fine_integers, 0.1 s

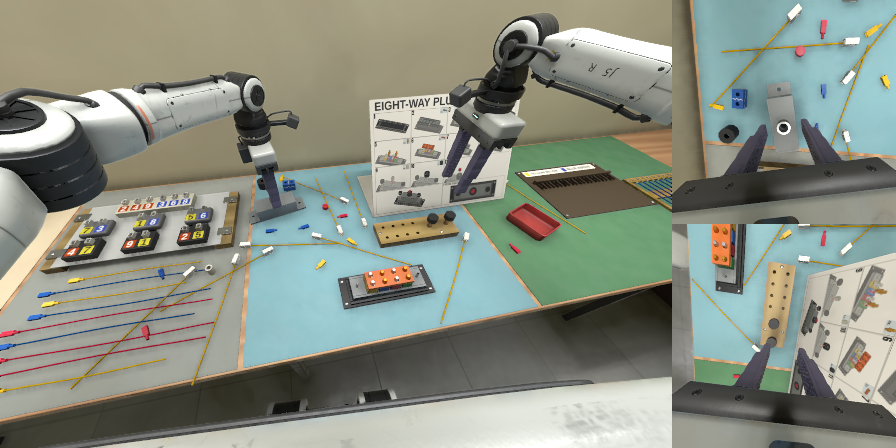R 540 -330 147, 0 0 -100, 100 8 0, 50. L 622 119 65, 0 0 -100, -95 -31 0, 63. Base. Head -6 50. Camera 147 -8 485, 64 -6 -76, -10 -100 0
53988,-33030,14654,21287,23097,-20,5008,62236,11925,6482,-25442,18396,-21,6301,0,0,0,-996,8697

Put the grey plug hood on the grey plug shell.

53992,-33017,14648,21291,23095,-22,5008,62345,12016,4482,-25448,18385,-38,6301,2,-1,0,-979,8696
